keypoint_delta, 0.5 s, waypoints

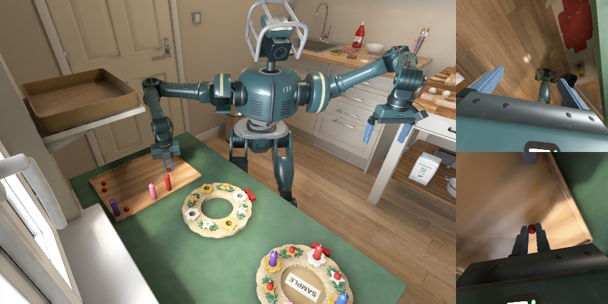R -258 677 836, 0 100 0, 96 0 29, 16. L 536 469 732, 0 100 0, -100 0 -1, 110. Base. Camera 705, 0 58 82, 100 1 0

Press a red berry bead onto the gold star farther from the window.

R668459418515501506484501496 L500500500 B500500500
